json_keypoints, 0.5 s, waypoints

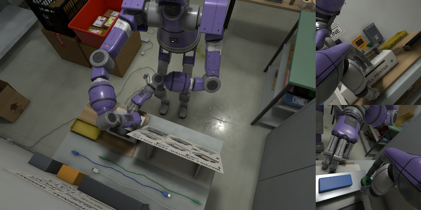R 550 -109 109, 1 -1 -100, -64 77 -1, 13, tips 15 27 125, 16 65 125, 7 45 63, -10 43 56. L 446 -151 52, 45 -27 -85, -73 43 -52, 60, tips 15 -9 124, 24 -85 126, 7 -85 125, -10 -40 66. Base. Camera 887 151 1086, -43 -15 -89, -22 97 -6
{"right": {"points": [549.6, -108.5, 229.3, 560.7, -122.0, 109.5, 539.9, -96.8, 109.2], "thumb": [14.7, 27.4, 125.1], "index": [15.6, 65.1, 125.4], "middle": [6.6, 45.0, 63.0], "ring": [-9.9, 43.4, 55.6]}, "left": {"points": [392.4, -119.4, 154.7, 416.6, -133.8, 31.3, 475.7, -168.7, 73.2], "thumb": [15.1, -9.2, 124.4], "index": [24.1, -84.6, 125.5], "middle": [6.6, -84.6, 125.5], "ring": [-9.8, -40.3, 66.3]}, "base": [0.0, 0.0, 0.000]}

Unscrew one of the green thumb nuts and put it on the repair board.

{"right": {"points": [549.7, -110.6, 228.3, 544.9, -130.2, 108.4, 556.3, -92.0, 108.3], "thumb": [15.4, 22.1, 125.1], "index": [15.2, 70.7, 125.6], "middle": [6.6, 44.0, 68.0], "ring": [-9.9, 41.4, 59.6]}, "left": {"points": [394.0, -120.1, 148.8, 421.2, -136.2, 28.5, 470.2, -165.1, 61.3], "thumb": [15.2, -9.3, 124.4], "index": [24.1, -84.3, 125.6], "middle": [5.7, -75.3, 125.1], "ring": [-9.7, -40.6, 66.0]}, "base": [0.0, 0.1, 0.000]}
